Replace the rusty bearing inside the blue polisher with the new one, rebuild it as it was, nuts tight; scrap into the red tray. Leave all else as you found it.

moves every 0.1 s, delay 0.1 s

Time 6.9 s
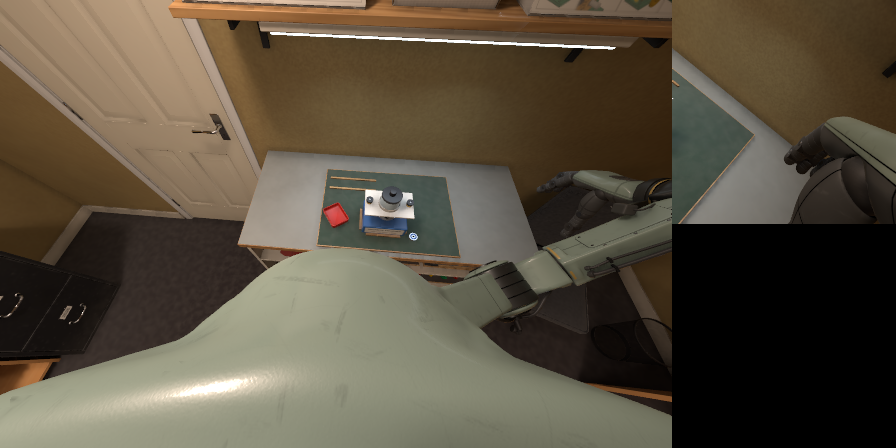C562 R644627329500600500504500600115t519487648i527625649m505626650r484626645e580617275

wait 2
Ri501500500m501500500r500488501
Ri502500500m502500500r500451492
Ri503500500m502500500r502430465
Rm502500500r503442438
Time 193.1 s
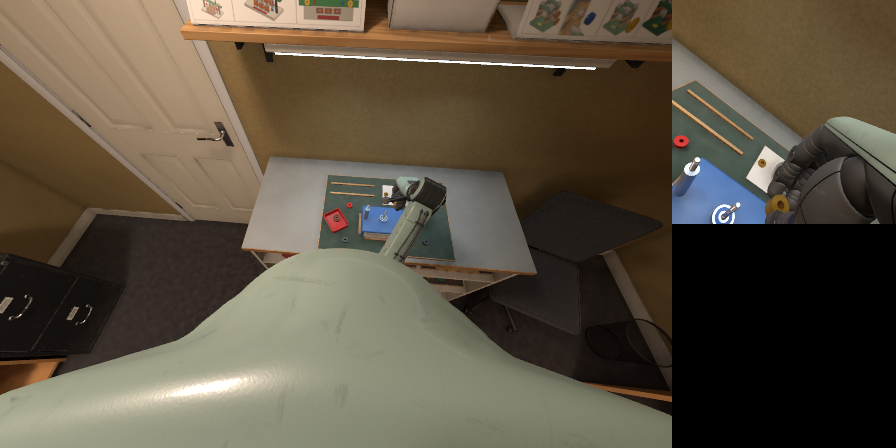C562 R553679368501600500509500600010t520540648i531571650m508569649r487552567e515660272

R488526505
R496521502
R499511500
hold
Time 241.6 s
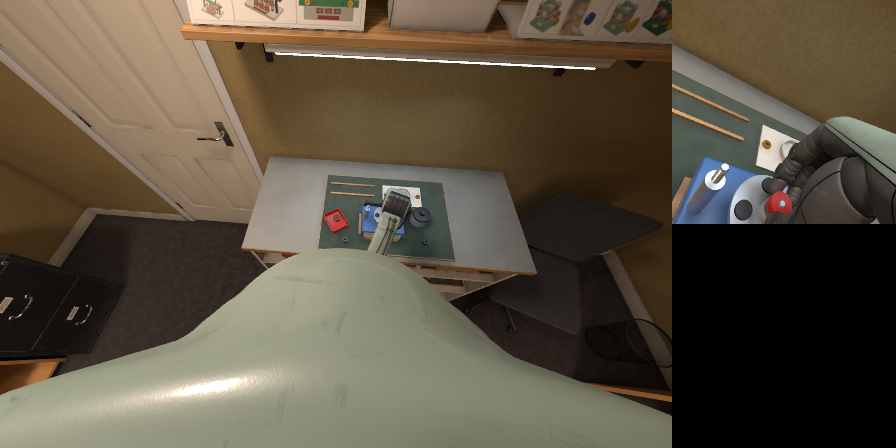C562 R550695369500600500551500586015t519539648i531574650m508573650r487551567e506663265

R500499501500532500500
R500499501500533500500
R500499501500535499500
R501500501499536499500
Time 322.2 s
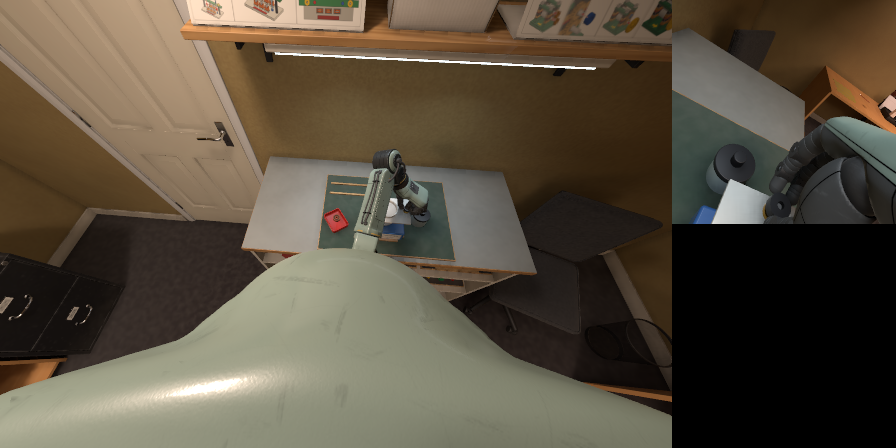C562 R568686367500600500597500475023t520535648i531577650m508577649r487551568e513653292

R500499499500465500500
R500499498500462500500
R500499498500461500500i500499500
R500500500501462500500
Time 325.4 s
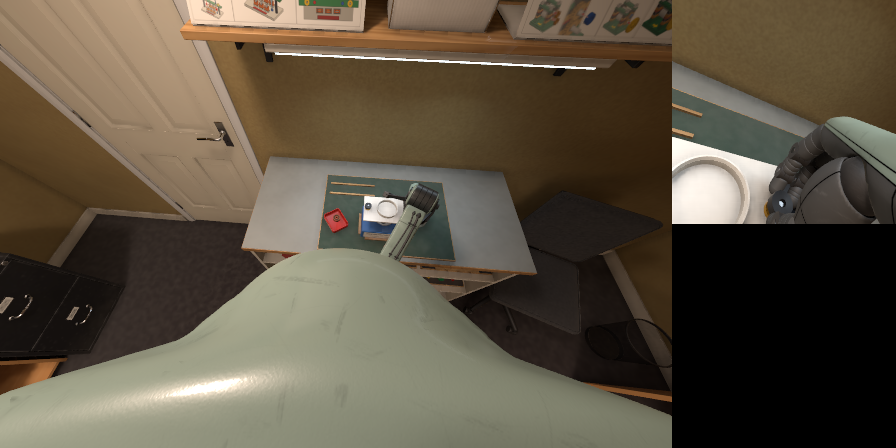C562 R568686367500600500560500580015t519540648i531575649m507573649r487550569e513660271

R500499501500536500500r500502499
R500499501500536500500
R501499501500536499500
R501499501500537499500
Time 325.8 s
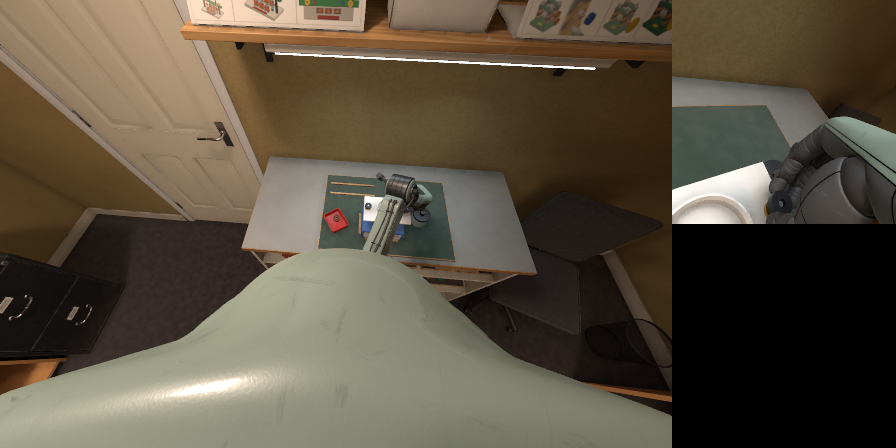C562 R568686367500600500593500537015t519540648i531574649m507573649r487552568e511659277

R501499501499539500500t504524491
R501499501499539500500t502512497i499495499m500495498
R501499501500538500500t499500500i500499500m500499500
R501499500500518499500t500499500i500501500m500501500
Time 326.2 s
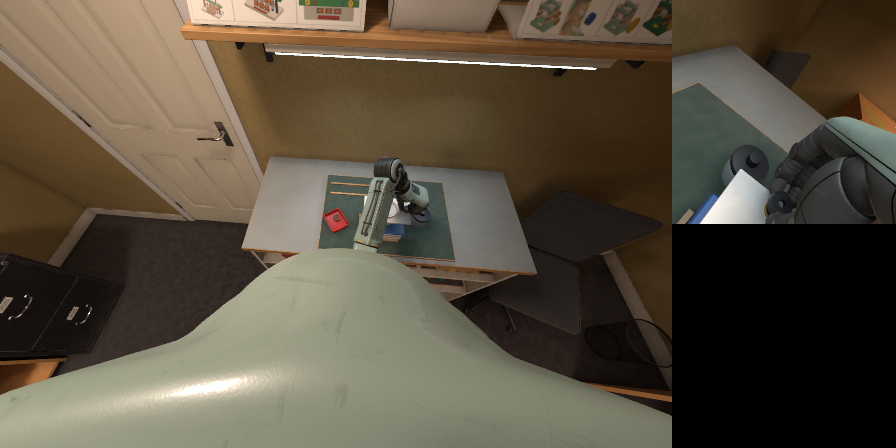C562 R568686367500600501598500480017t518538648i531575650m507574649r487552568e513654290

R501499500499488500500
R501499499499468500500t501501500i500502500m500501500
R501500499500461500500t501500500i500502500m500502500
R500500499501461500500t500500499i500502500m500502500
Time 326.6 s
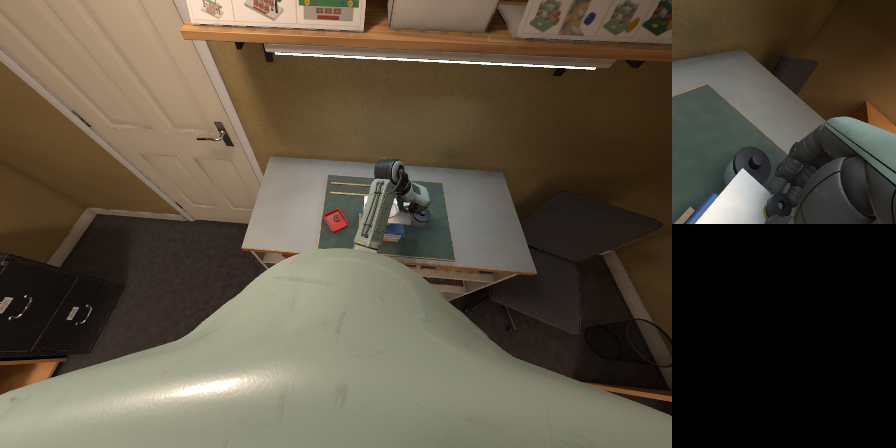C562 R568686367500600499599500516021t519536649i531577649m507575650r487552568e512657283

R500500500501463500500i500501500m500502500
R501500500500464500500i500499500
R501500500500464500500
R500500499501465500500
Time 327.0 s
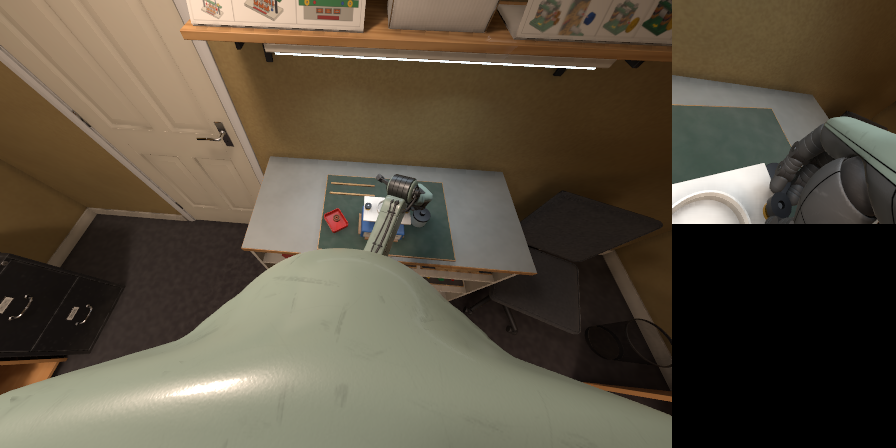C562 R568686367500600499575501566022t519536648i531577649m507577650r487552568e512660273

R500500499501466501500m500499500
R500500500501466501500
R501500500500465501500
R501500500500465500500
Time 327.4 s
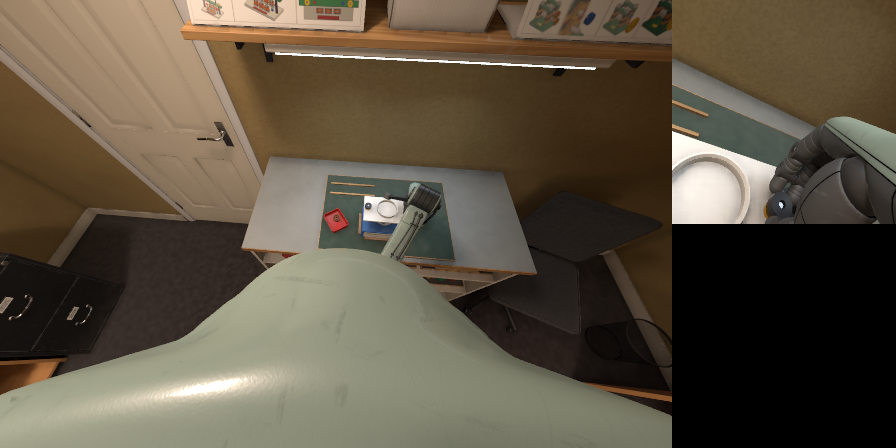C562 R568686367501600499532500595022t519536648i531577650m507576650r487552568e517660272

R501500500500465501500
R500500500500463501500
R500500500500462501500
R501500500500461501500
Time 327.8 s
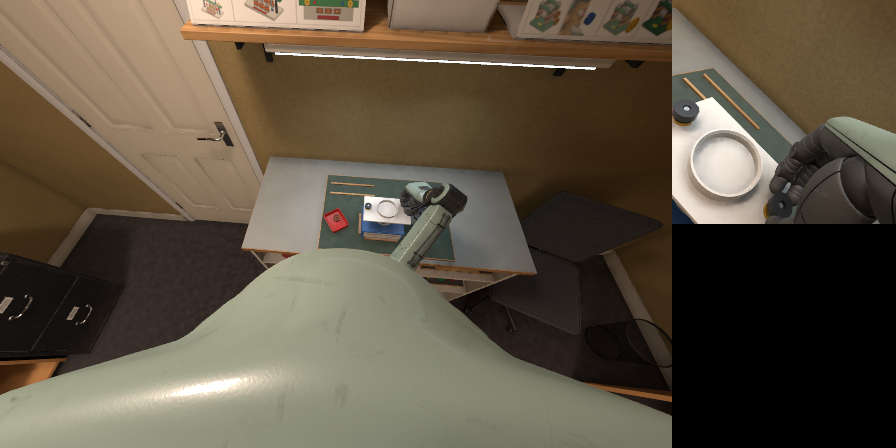C562 R568686367501600500476500597021t519536648i531577650m507576650r487552568e526656278

R501500500500458501500
R500499500499457501500t501497501i499499500m501499500r500496512
R500499500499459500500i499501500m501496500
R500499500499465500500t501498501m501500500
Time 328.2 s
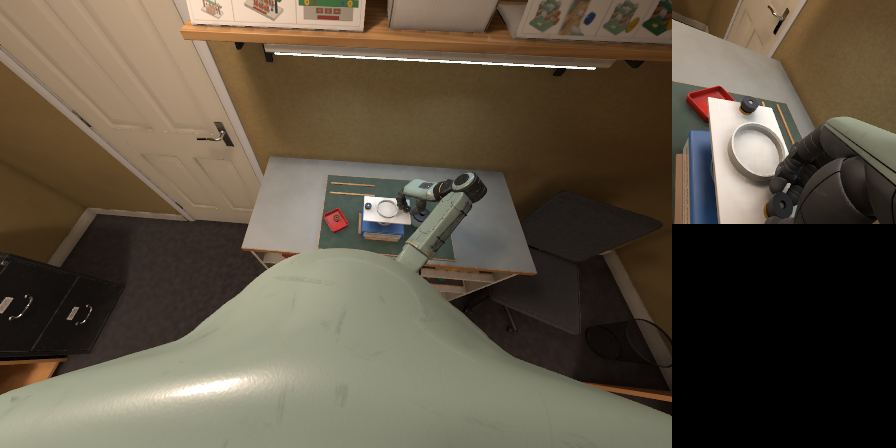C562 R569686367501600500424500564023t520534648i531577650m508576650r487548577e538646289

R500499499499480501500t501510498i499496499m500496498r500500501
Rt502521494i499490497m500492496r500500497
Rt502526491i499487496m499488495r500500496
R499499499500500500500r500500496
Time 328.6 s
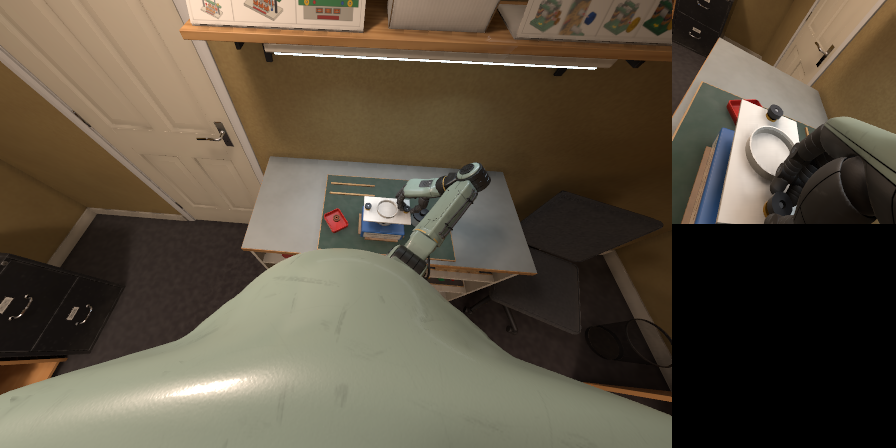C562 R569686367500600500413500550017t520538648i531575649m508575649r487548576e541642293

Ri498488497m499487495r500500497
R499499500500504500500r500500497
R499499500500518500500r500501497
R500500499500532499500t502516495i499493497m500491496r500501497
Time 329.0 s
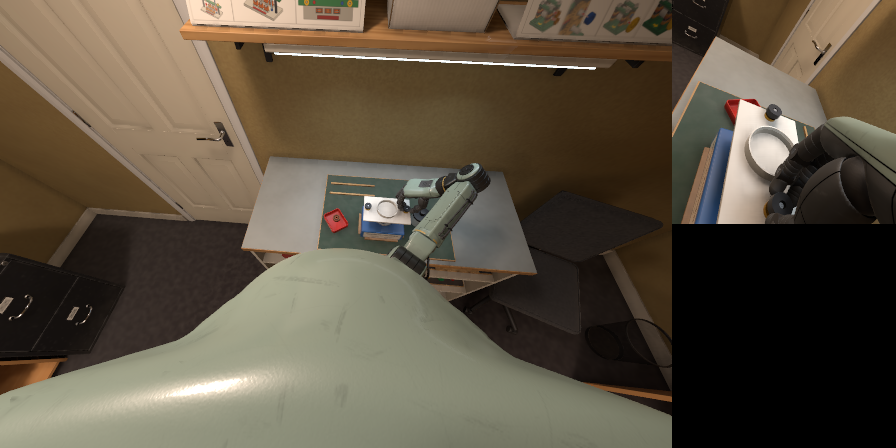C562 R568686367500600500420500559016t519538648i530573649m507574649r487549572e539645291

R500500499500540499500i499494498m500492497r500501497
R499500499500543500500t503520494i499491497m500489496r500501497
R500500500500542500500t503522493i498490497m500488495
R500500500500540499500t504524492i498489496m500487494r500501498
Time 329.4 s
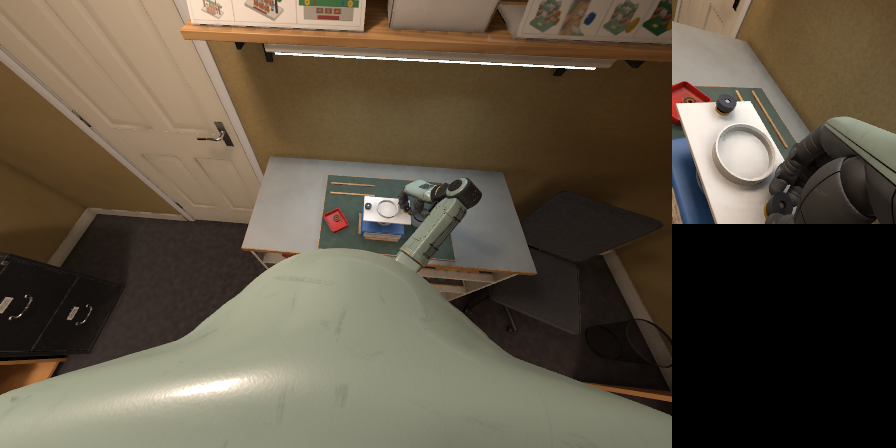C562 R569686367499600499469501595017t519538648i531574649m508575649r487550569e528654279

R499500500501538499500r500502499
R499500500501537499500
R500500500500536500500
R500500500500535500500
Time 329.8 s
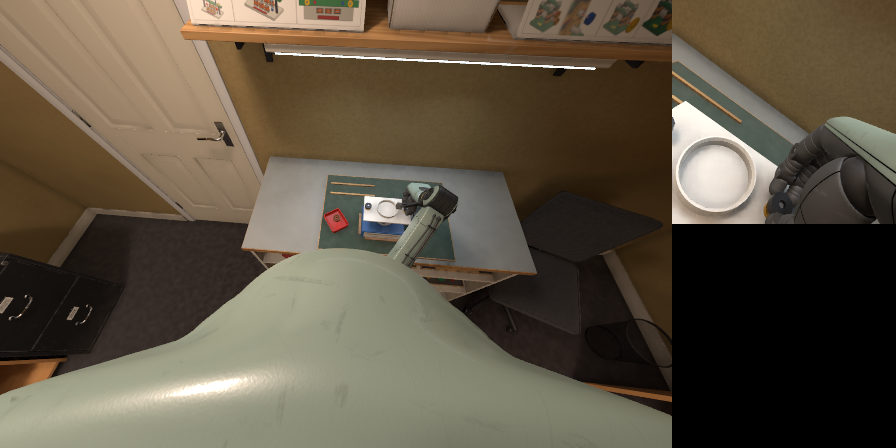C562 R568686367499600500526500597016t519538648i531574649m508575649r487552567e518659272

R500500500500534499500
R500500500500534499500
R500500500500534500500
R500500500500535500500
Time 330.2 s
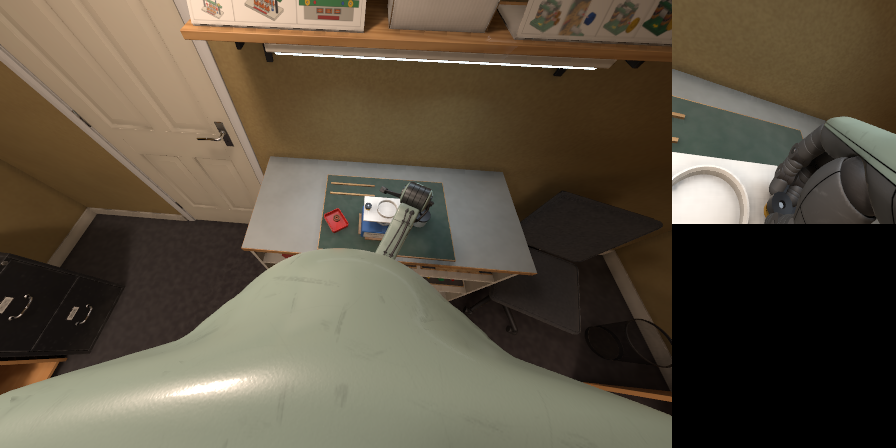C562 R568686367500600500571500571016t520538648i531574649m508574649r487552568e513660272

R500500500499535500500
R500500500499536500500
R500500500500537499500
R500500500500538499500t503522492i498490497m499488495
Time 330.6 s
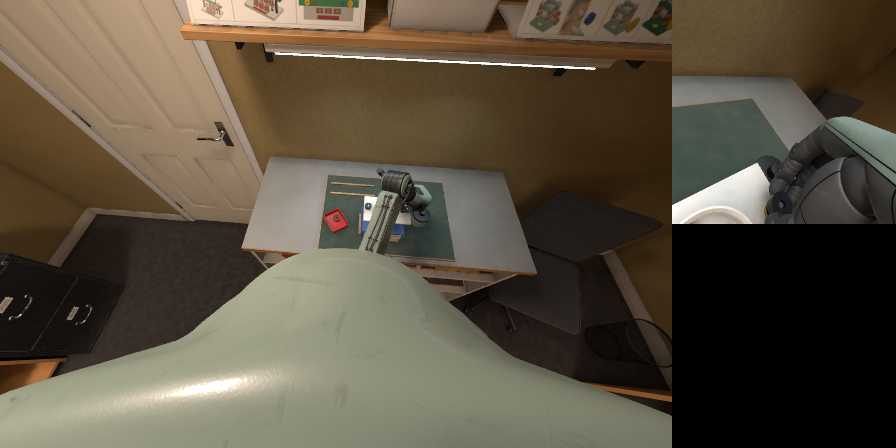C562 R568686367500600500597500523016t520538648i531574649m508574649r487552568e511658280

R501500500499538500500t501511497i499495499m500494498
R501500500499538500500t500499500i500500499m501500500
R501500500500518500500i500501500m500501500
R500500500500487500500
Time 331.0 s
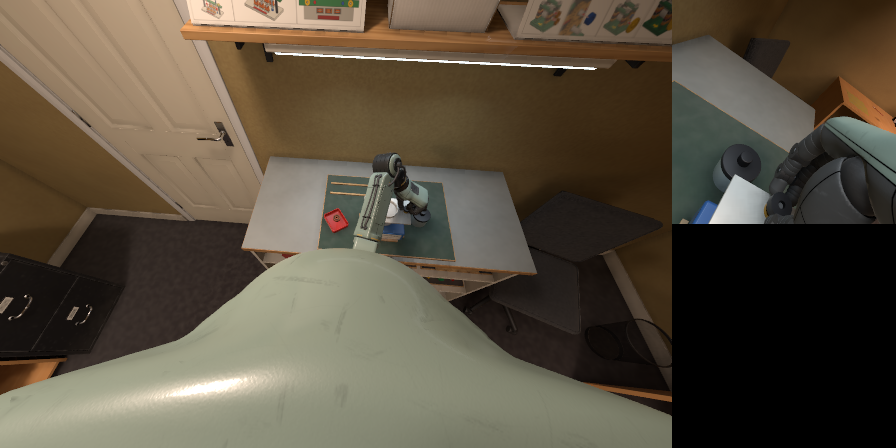C562 R568686367501600500597499477020t519536648i531574649m509575649r487552568e513653291

R500499499500467501500t501500500i500501501m500501500
R500499498500461500500i500501500
R500500499500460500500m500501500
R500500500500461500500i500500499
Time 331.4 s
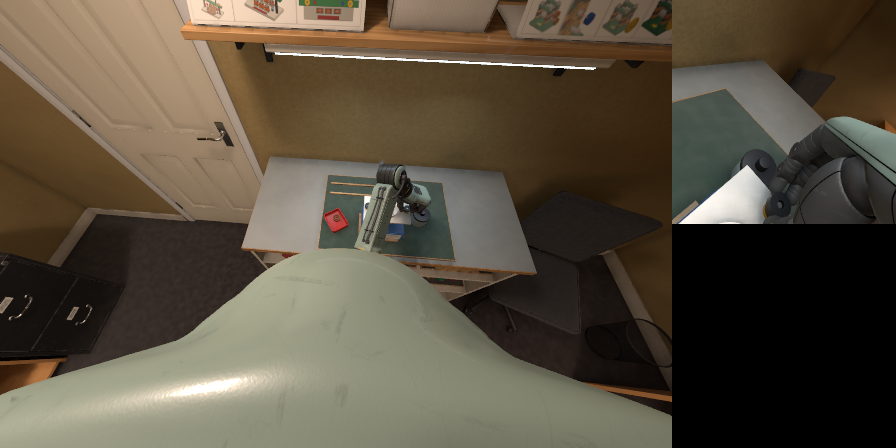C562 R568686367500600499595500530022t520535648i531577650m508576649r487552568e512658280

R500500501501463500500t499500500
R500500500501464500500
R500499499501465500500i500499500
R500498500501465500500
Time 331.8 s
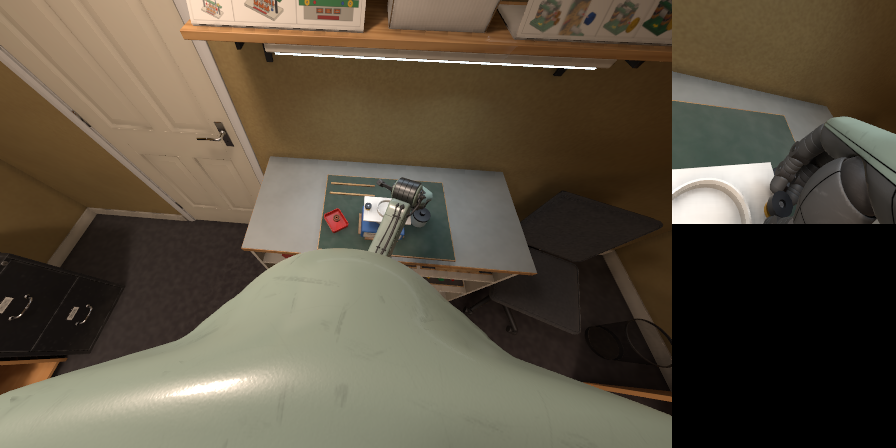C562 R568686367501600499566501575022t520535648i531577649m508577649r487552568e513660272

R500499500501465501500
R501500500501465501500i499497500
R501499500501465500500
R500499500501464500500
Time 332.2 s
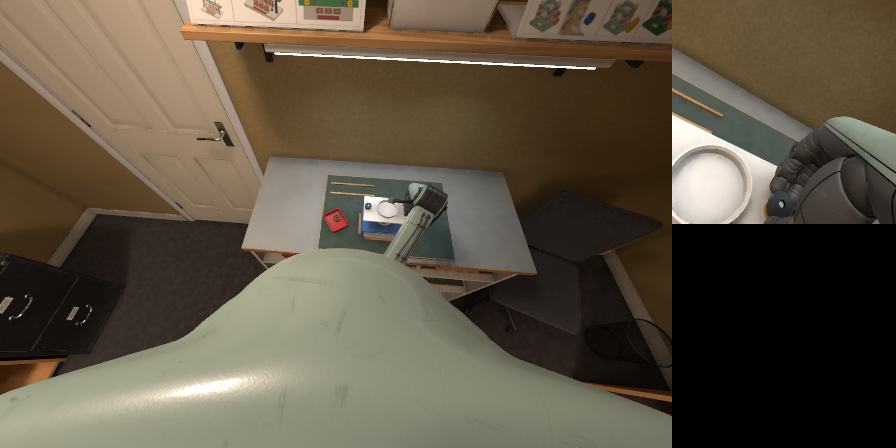C562 R568686367501600499519501598022t519535648i531576650m508577650r487552568e519659273

R500499500500463501500
R501499500500462501500i500498499
R501500500500460501500
R501500500500458501500
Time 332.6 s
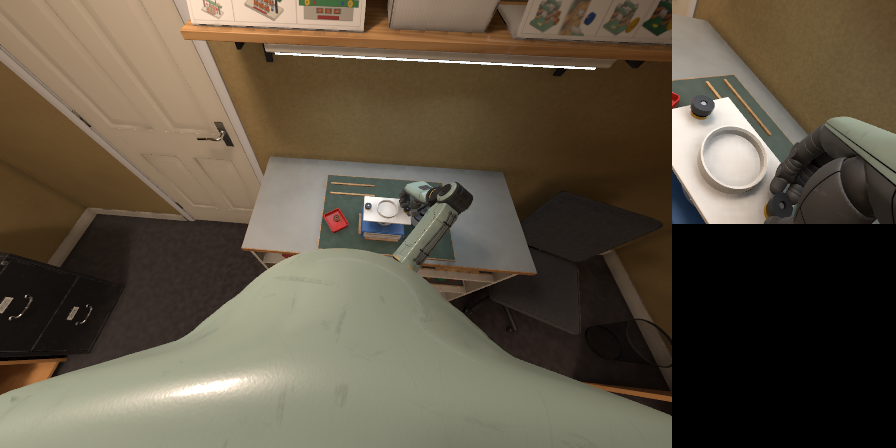C562 R568686367501600500462501592022t519535648i531575649m508577650r487552568e529654280

R501499500500458501500t500501500i500502500r500496512
R501499500500459501500t500504500i500503501
R500499500500468500500
R500499500500497500500t500499500i500502500
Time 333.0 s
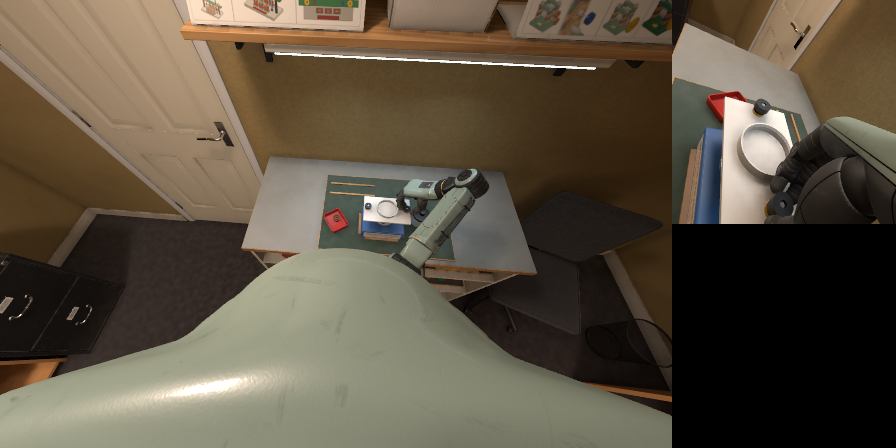C562 R569686367500600500417500556021t520537649i531578650m508577650r487548579e540644291

R499499500499526500500t501509498i499496499m500495499r500501499
R498499499500539500500t502519494i499490498m500491497r500500497
R498499499501543500500t503527490i499487496m499488495r500500496
R499499499500543500500r500500496
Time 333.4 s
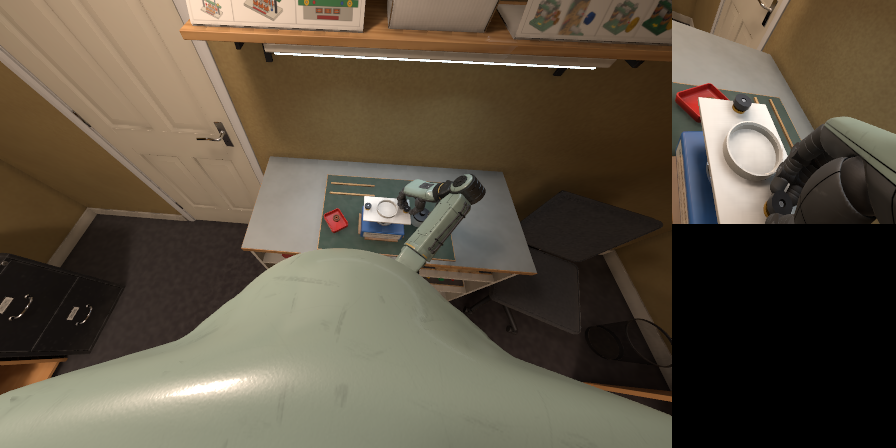C562 R569686367500600500454501589017t518539648i531576650m508575649r487548576e531652282

R498499500500541500500i498488496m499487495r500500497
R498499501501539499500i498487496r500500497
R499499501501537499500t505525491m500488495r500501497
R499499501501536500500r500501497
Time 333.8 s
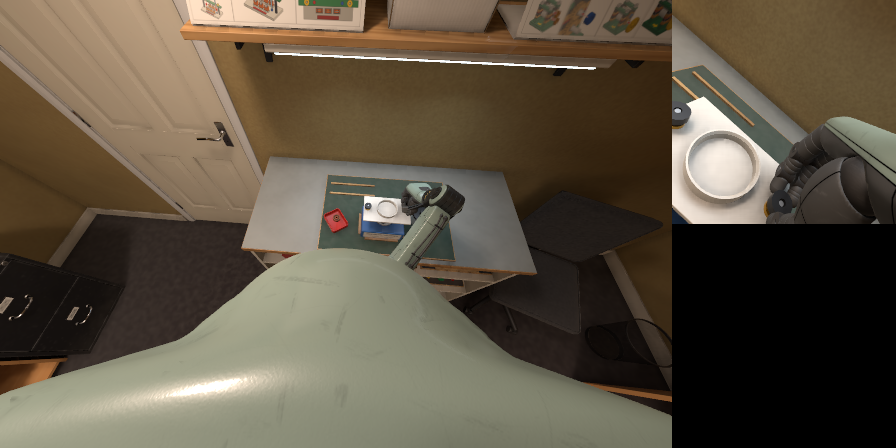C562 R569686367500600499512501599016t519540648i531576649m508574649r487549572e520658274

R499499501500536500500r500501497
R499499501500535499500
R499499501500535499500r500501498
R499499501500535499500
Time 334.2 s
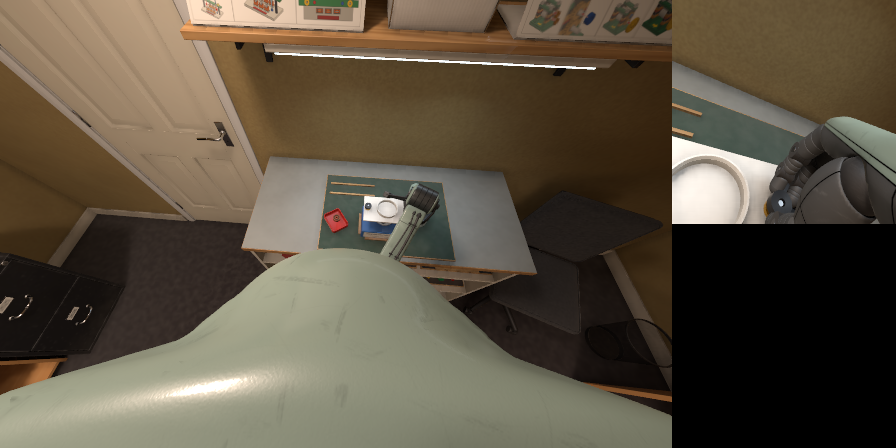C562 R568686367499600499561501580016t519539648i531576649m508574649r487550569e514660272

R499499502500535499500
R500499502500535499500r500502499
R500499502500536499500
R500499502500538500500
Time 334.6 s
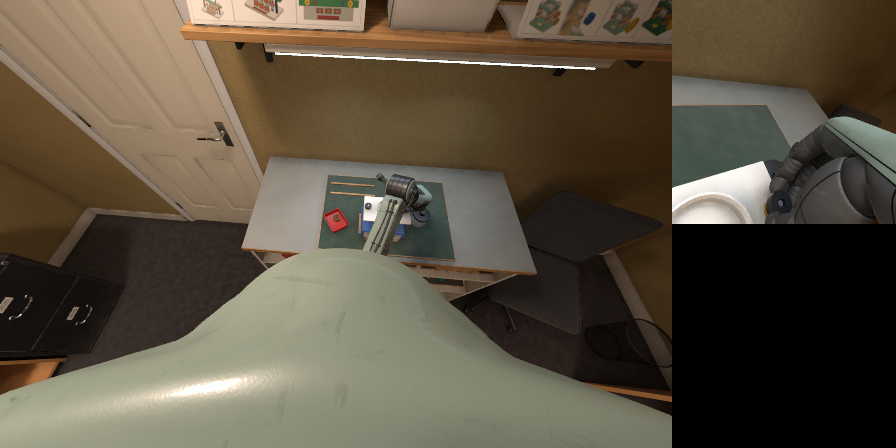C562 R568686367500600500593500538016t519539648i531576649m508574649r487552568e511659277

R501499502500539500500t504524492i498488497m499490496
R501499502500539499500t502512496i499494498m500495498
R501499501499539499500t500501500i500501500m501500500
R501499501499529500500t500500499m500501500
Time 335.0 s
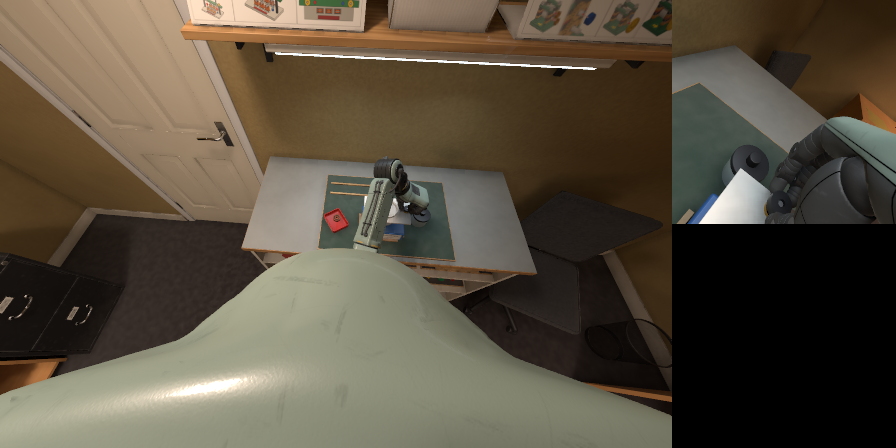C562 R568686367500600500598500480018t519538648i531576649m508574649r487552568e513654290

Rt500500499i500501500m500501500
R501499500500503500500t501500500i500501500m500501500
Ri500502500m500501500
Ri500501500
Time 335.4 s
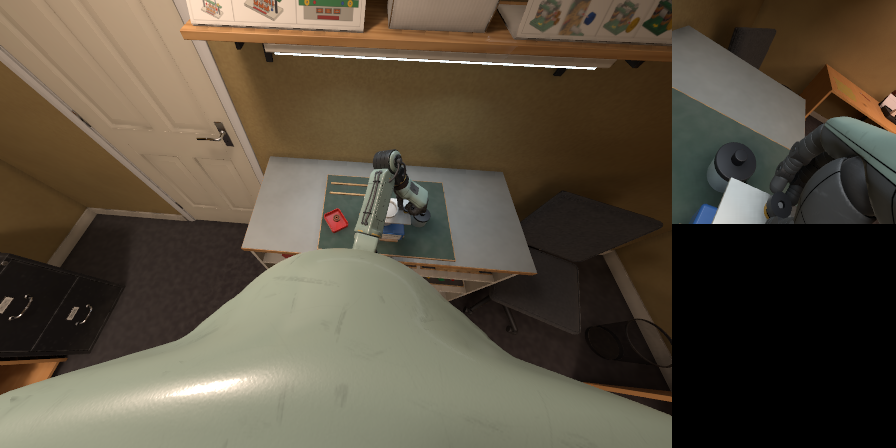C562 R568686367500600500595500469022t519535648i531578649m508576649r487552568e513652294

R500500501500490500500i500499500
R500500501500475500500
R500500499500465500500t502502499
R500500498500461500500
